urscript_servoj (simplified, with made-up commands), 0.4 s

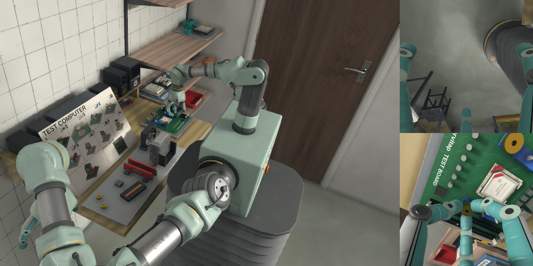R joints 85 67 -104 76 -112 85 165, 475 -536 49, 0 0 -100, 100 -3 0, 14, tips 0 -14 145, 13 8 145, -13 7 145. L joints 136 81 -110 119 -124 139 -85, 329 427 307, 0 0 -100, 30 -95 0, 142, tips 0 82 147, 71 -41 147, -71 -41 147. Torso joints 372. Base. Camera -89 765 1011, 24 -76 -60, -92 -38 12
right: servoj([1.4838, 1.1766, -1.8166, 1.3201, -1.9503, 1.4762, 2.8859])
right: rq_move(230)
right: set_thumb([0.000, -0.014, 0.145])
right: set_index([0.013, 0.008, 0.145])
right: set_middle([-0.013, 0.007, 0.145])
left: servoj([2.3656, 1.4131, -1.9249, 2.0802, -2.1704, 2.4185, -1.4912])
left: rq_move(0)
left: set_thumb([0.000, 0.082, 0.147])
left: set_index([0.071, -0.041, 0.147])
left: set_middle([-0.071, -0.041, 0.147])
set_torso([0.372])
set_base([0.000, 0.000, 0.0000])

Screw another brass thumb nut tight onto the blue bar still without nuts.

right: servoj([1.5110, 1.1711, -1.8677, 1.3170, -1.9214, 1.4484, 2.2700])
right: set_index([0.014, 0.007, 0.145])
right: set_middle([-0.013, 0.008, 0.145])
left: servoj([2.3557, 1.4183, -1.9253, 2.0867, -2.1678, 2.4041, -1.4810])
set_torso([0.376])
set_base([0.000, 0.000, 0.0002])
